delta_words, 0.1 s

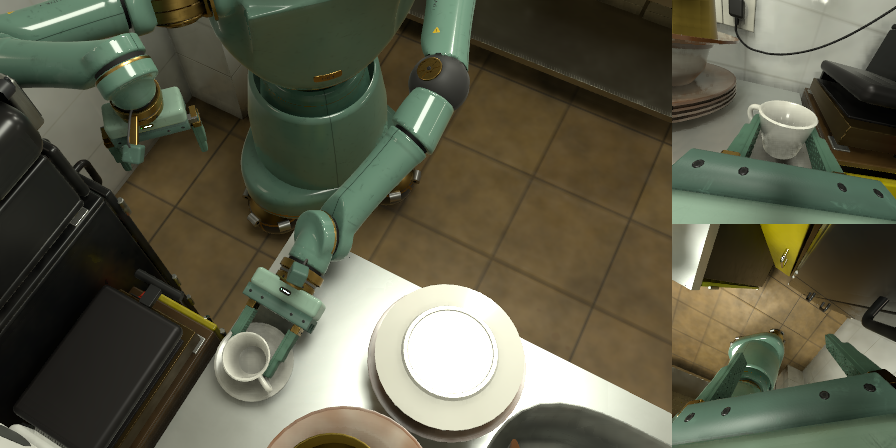R -303 894 555, 0 100 0, -96 0 -27, 110. L -163 970 250, -51 19 -84, -85 0 52, 59. Camera 1026, -4 90 43, 100 4 0

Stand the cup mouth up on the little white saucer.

R right 0 L down 5 tipaway 0 close 8
